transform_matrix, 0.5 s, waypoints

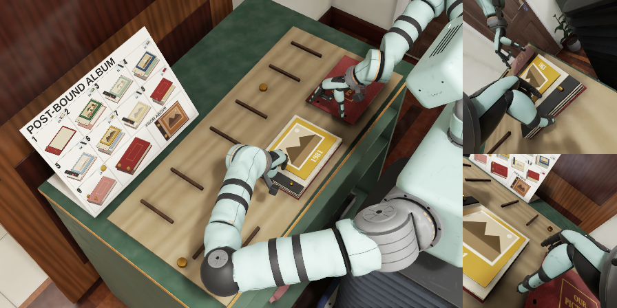R 411 -143 78, 0 24 -97, 100 0 0, 57, tips 13 -8 104, 13 87 105, 6 36 62. L 412 93 43, 0 -3 -100, 2 100 -3, 26, tips 12 -14 105, 13 -68 105, 5 -36 62. Base. Camera -5 711 1226, 38 -42 -82, -80 -60 -6
right matrix: -0.005 1.000 -0.002 0.411 0.971 0.005 0.241 -0.143 0.241 0.000 -0.971 0.078; gripper: 0.057; thumb: 0.013 -0.008 0.104; index: 0.013 0.087 0.105; middle: 0.006 0.036 0.062
left matrix: -1.000 0.016 -0.002 0.412 0.016 0.999 -0.028 0.093 0.002 -0.028 -1.000 0.043; gripper: 0.026; thumb: 0.012 -0.014 0.105; index: 0.013 -0.068 0.105; middle: 0.005 -0.036 0.062
base: 0.000 0.000 0.000

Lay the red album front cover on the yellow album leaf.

right matrix: -0.005 1.000 -0.002 0.411 0.971 0.005 0.241 -0.144 0.241 0.000 -0.971 0.078
left matrix: -1.000 0.016 -0.002 0.411 0.016 1.000 -0.027 0.093 0.002 -0.027 -1.000 0.071; gripper: 0.024; thumb: 0.012 -0.013 0.105; index: 0.013 -0.065 0.105
